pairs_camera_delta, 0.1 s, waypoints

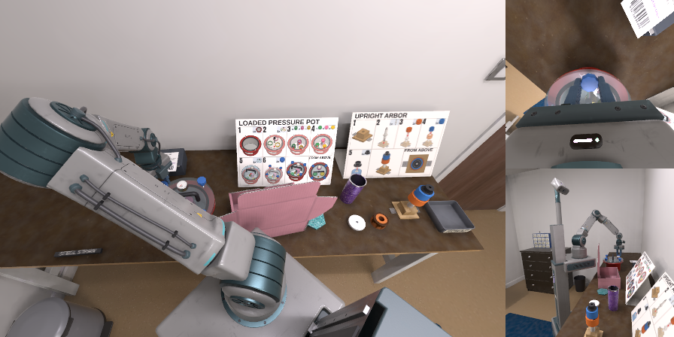R -332 60 812, -2 63 77, 48 -67 56, 31. Base. Head -47 50. Camera 820, 1 -64 -77

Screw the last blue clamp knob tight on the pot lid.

position x=+0 y=+2 z=+3 rotation rx=-0.4 ry=+1.2 rz=+1.2 grip=-31 | base forward=+0 left=+0 turn_left=+0.0 | head pan=-0.5 tilt=+0.0
